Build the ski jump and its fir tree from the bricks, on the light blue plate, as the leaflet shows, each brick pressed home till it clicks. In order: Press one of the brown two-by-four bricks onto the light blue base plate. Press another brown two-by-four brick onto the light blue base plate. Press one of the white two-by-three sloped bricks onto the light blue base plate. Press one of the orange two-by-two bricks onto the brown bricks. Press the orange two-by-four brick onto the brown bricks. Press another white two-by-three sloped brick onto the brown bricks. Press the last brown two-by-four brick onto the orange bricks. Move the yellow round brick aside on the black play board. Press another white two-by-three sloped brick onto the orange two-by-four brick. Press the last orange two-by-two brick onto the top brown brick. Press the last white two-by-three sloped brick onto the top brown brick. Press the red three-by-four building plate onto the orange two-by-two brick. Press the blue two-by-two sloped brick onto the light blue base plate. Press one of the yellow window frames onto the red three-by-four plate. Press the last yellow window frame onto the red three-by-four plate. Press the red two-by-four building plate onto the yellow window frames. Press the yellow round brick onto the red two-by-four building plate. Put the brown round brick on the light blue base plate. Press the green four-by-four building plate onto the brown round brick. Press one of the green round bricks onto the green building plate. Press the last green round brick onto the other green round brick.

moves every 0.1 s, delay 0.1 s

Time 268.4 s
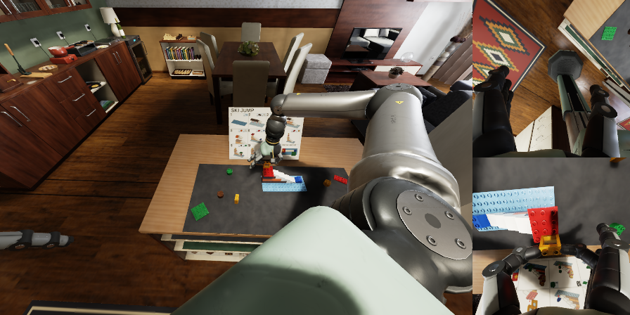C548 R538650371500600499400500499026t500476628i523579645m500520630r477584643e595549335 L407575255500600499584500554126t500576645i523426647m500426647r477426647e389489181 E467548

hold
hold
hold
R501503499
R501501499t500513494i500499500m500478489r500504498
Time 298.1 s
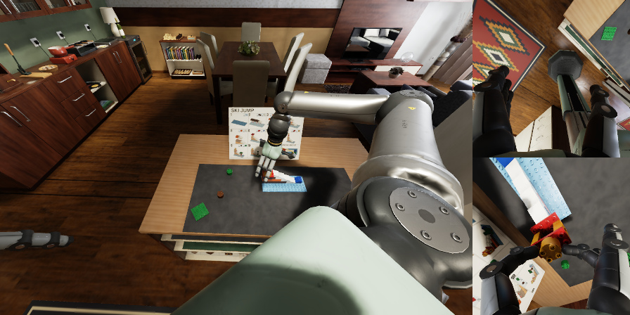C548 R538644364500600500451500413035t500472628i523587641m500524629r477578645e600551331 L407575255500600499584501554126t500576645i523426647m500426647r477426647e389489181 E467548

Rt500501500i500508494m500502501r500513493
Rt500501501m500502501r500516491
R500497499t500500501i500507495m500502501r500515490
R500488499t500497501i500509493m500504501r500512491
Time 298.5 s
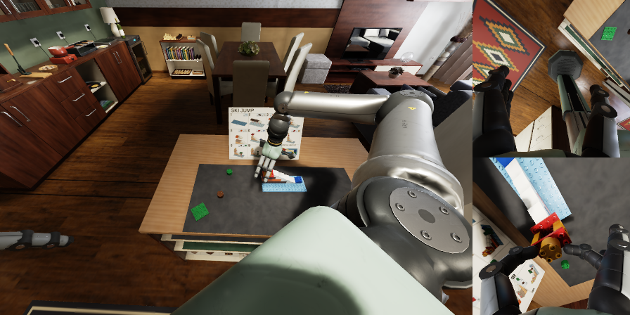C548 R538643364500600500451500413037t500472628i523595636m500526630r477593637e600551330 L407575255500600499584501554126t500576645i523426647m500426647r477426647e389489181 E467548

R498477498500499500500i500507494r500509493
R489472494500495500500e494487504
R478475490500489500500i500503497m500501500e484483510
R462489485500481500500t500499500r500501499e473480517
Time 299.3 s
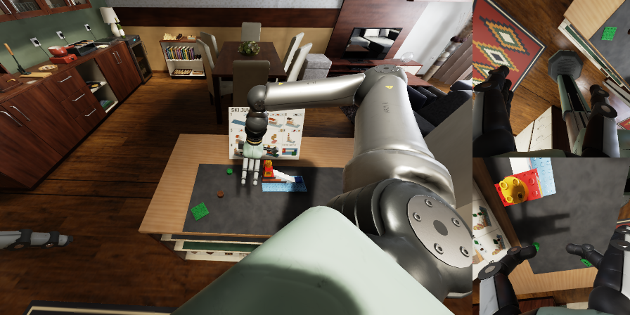C548 R511637354501600500497500400043t500469629i523600632m500530631r477602629e579541342 L407575255500600499584501554126t500576645i523426647m500426647r477426647e390489181 E467548

R450525480500475501500
R452530481501476501500i500504496
R456534483501478501500
R464538486500482500500e453517506
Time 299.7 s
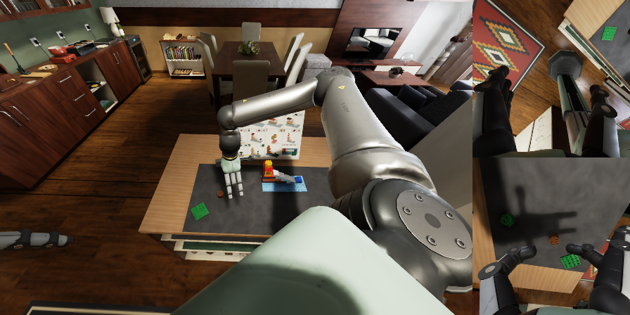C548 R489651346500600500533500406043t500469629i523600632m500530631r477603629e556547348 L407575255500600499584501554126t500576645i523426647m500426647r477426647e390489181 E467548

R473539490500486500500e461519503
R484535493501492501500e476519500
R494526496501497501500
R499514499500499501500
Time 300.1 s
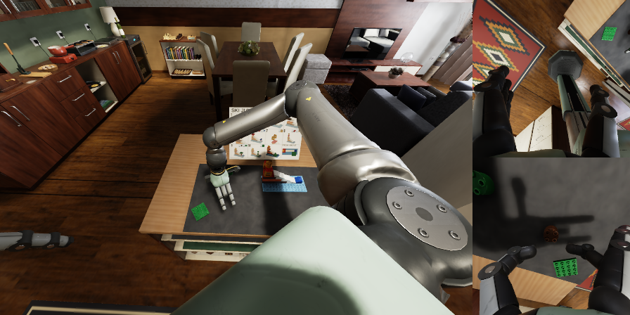C548 R481667343501600500546500411043t500469629i523600632m500530631r477603629e544555349 L407576255500600500584500554126t500576645i523426647m500426647r477426647e390489181 E467548

hold
hold
hold
hold
hold
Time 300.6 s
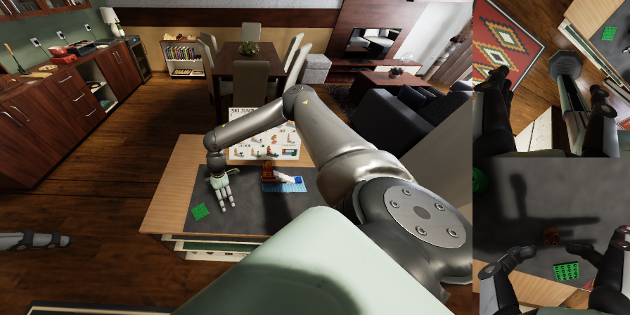C548 R481668343500600500546500411043t500469629i523600632m500530631r477603629e544556349 L407576254500600499584500554126t500576645i523426647m500426647r477426647e389489181 E467548

hold
R502499500
hold
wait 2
R500504499501497500500
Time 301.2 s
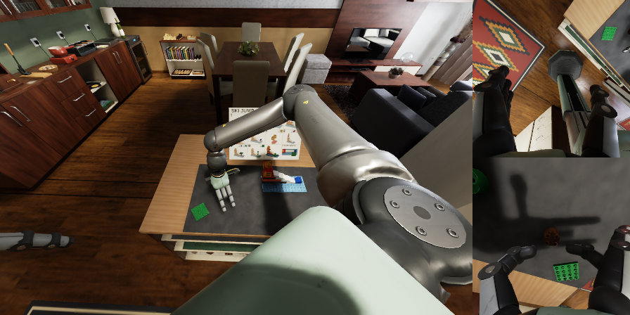C548 R482668343500600500546500411043t500469629i523600632m500530631r477603629e544556349 L407576254500600499584500554126t500576645i523426647m500426647r477426647e389489181 E467548

R500510499501494500500
R501515498500495500500
R500517499500497500500t500503500i500503497m500498500
R500514499t500506500m500494500
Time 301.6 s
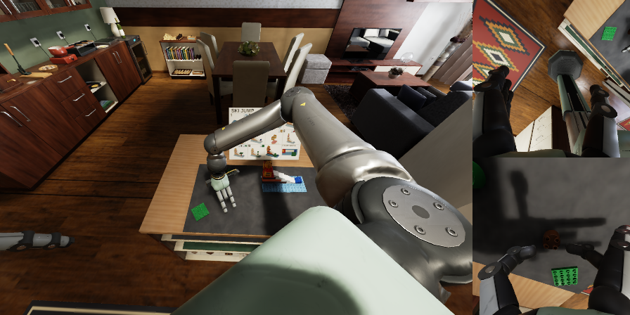C548 R482673343500600500552500414043t500469629i523600632m500530631r477603629e542559349 L407576255500600499584500554126t500576645i523426647m500426647r477426647e389489181 E467548

R500510499t500510500m500491500
R501505499t500511500m500489500
Rt500510500m500489500
Rt500498499i500503497m500495498
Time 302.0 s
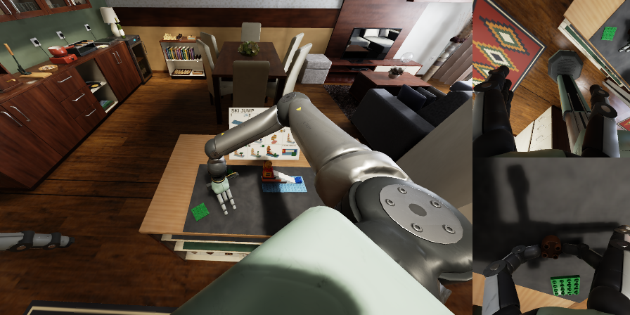C548 R481677343500600500552500415027t500477630i523599632m500522632r477603629e542561348 L407576254500600499584500554126t500576645i523426647m500426647r477426647e389489181 E467548

Rt500505495i500501499m500484490r500495504
Rt500512491i500498502m500475483r500494505
R502498499t500516490i500495504m500475483r500494505
R507490497500503500500t500517491i500494504m500473484r500494505
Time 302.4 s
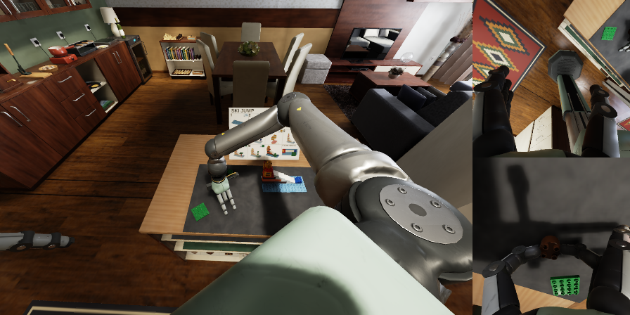C548 R482677343500600500552500415026t500476628i523596635m500520630r477597633e542561348 L407576254500600499584500554126t500576645i523426647m500426647r477426647e389489181 E467548

R514481494500507501500t500517492i500494504r500494505
R530480487500515501500i500494504r500493505
R546484480500523500500i500493504r500493504e543493498
R556487478499529500500e553493494
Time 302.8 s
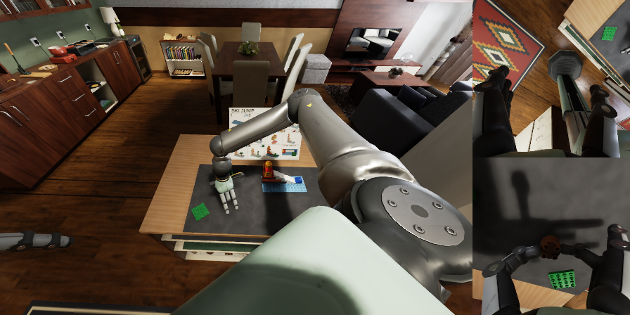C548 R494669338500600501532501405025t500476628i523588640m500519630r477589640e556557348 L407576254500600499584500554126t500576645i523426647m500426647r477426647e389489181 E467548

R562489479499532500500t500517491i500495503m500473482r500495503
R565492483499534500500i500495503r500493504
R565495488499535500500
R567497496499537500500
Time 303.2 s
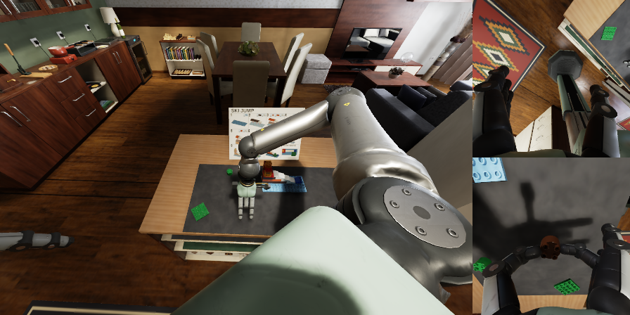C548 R521665331499600500482500402025t500477628i523582644m500519630r477582643e586556340 L407576255500600499584500554126t500576645i523426647m500426647r477426647e389489181 E467548

R565497503499536500500
R564498512499536499500r500498501
R563500519499535499500
R560502525500534500500
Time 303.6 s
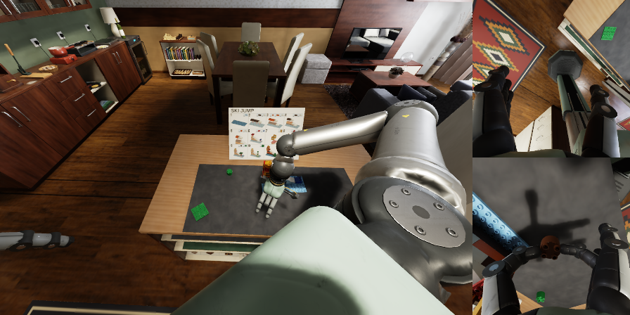C548 R549665336500600500433499426025t500477628i523581644m500519630r477580644e611556320 L407576255500600500584500554126t500576645i523426647m500426647r477426647e389489181 E467548

R559504531500534500500
R553506532500531500500e516501476
R547508530500527500500e508503485
R534512522500519500500
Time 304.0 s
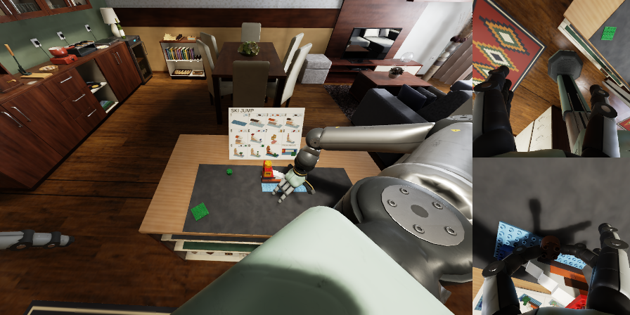C548 R571667347499600500408499460025t500477628i523581644m500519630r477580645e620555308 L407575255500600499584500554126t500576645i523426647m500426647r477426647e389489182 E467548

R519514513500511500500
R508510505500505499500
hold
hold
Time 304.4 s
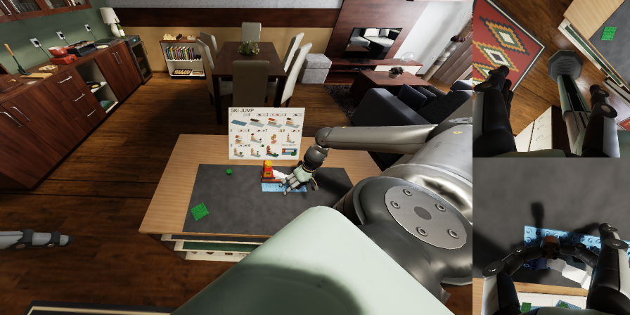C548 R579672353500600499403500475025t500477628i523581644m500519630r477580645e620556309 L407575255500600499584501554126t500576645i523426647m500426647r477426647e389489181 E467548

hold
R500499498501500500500
hold
R500500498
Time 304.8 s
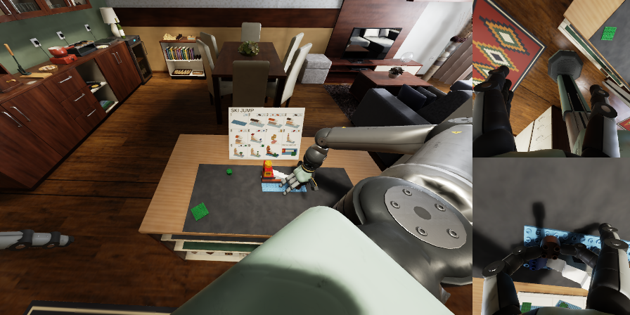C548 R579672352500600500403500475025t500477628i523581644m500519630r477580645e620556309 L407575255500600499584501554126t500576645i523426647m500426647r477426647e389489181 E467548

R499503498500498500500
R498505497
R499504497
R500503497
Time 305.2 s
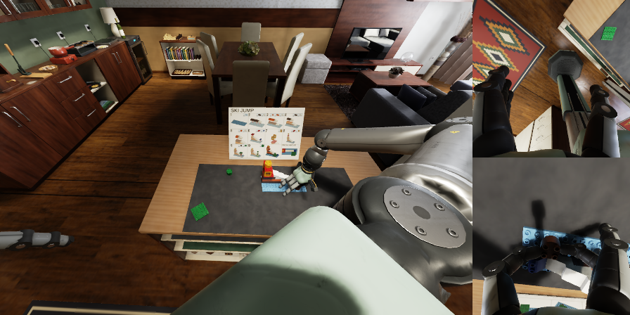C548 R578673352500600500404500473025t500477628i523581644m500519630r477580645e620556309 L407575255500600499584501554126t500576645i523426647m500426647r477426647e389489181 E467548

hold
R500502497
hold
hold
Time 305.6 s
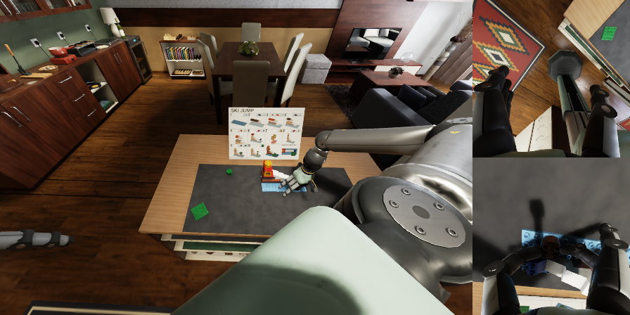C548 R578674352499600500404499473025t500477628i523581644m500519630r477581644e620556309 L407576255500600499584501554126t500576645i523426647m500426647r477426647e389489182 E467548

R500504498
R500507498500500498500
R500509498
R500511498500500498500
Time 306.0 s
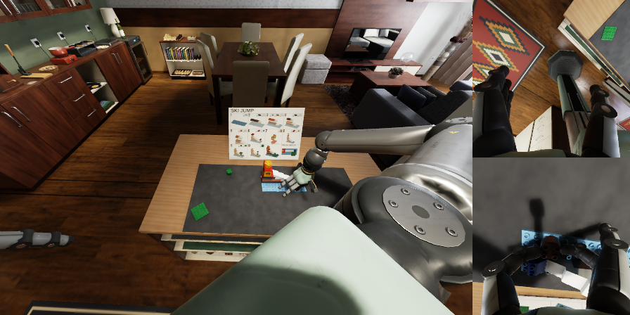C548 R578675353498600501404498473025t500477628i523581644m500520630r477583643e620556310 L407576255500600500584500554126t500576645i523426647m500426647r477426647e389489183 E467548

hold
R500509498
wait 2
R500504498
R500501498t500513495m500478488r500496502
